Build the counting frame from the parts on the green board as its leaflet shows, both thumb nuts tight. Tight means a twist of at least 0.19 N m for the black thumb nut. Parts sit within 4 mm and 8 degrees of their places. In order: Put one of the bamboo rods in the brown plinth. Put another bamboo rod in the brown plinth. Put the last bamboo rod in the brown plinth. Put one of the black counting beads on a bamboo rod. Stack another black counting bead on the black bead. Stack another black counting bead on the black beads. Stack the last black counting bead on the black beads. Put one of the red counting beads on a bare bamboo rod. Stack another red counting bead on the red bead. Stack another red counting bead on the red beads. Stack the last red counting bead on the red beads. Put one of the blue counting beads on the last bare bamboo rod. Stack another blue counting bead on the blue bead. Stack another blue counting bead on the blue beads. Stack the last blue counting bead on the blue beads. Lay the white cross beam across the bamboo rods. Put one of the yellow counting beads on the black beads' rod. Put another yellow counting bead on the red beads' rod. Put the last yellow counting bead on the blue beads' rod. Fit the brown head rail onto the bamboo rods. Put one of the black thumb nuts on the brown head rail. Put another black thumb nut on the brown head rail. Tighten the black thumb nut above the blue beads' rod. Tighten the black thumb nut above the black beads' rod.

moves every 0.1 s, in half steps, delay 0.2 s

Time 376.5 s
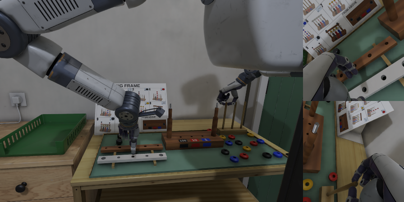C515 R602561462500600500408500539001t517534606i519556608m506544574r490540566l479539560e676503392 L484585393500600500513500401046t515484624i524423625m507423625r490460566l478461560e427488337

hold
R500486500t501504498i501496498m500500497r500500497l501500497
R500460500m500500497r500500497l501501498
R498432501m500500497l501501498
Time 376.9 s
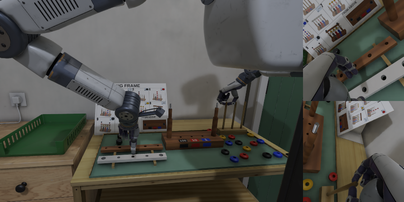C515 R602561462500600500408500539000t518535606i519556607m506544571r490540563l479539557e676503392 L484585393500600500513500401046t515484624i524423625m507423625r490460566l478461560e427488337

R497418499t500503499m500500497r500500497l500500498
R482428491
R456458479m500500497r500501498l500500498
R427486469
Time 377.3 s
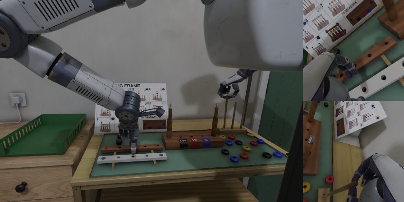C515 R602549462500600500408500539000t518535606i519556608m506544568r490540561l479540555e678499393 L484585393500600500513500401046t515484624i524423625m507423625r490460566l478461560e427488337

R407500460501500502500
R401504457m500501499r499501499l500501499
R398504454
R397506452501500502500
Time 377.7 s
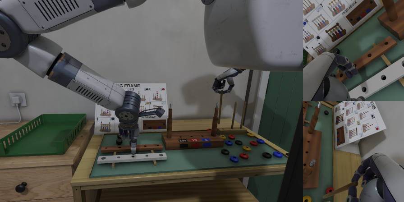C515 R589544457500600500408500539000t518535606i519556608m506544565r490541559l479540553e675501396 L484585393500600500513500401046t515484624i524423625m507423625r490460566l478461560e427488337

R400504453502500504500e445528524
R400506453
R398508454
R400512453501500502500
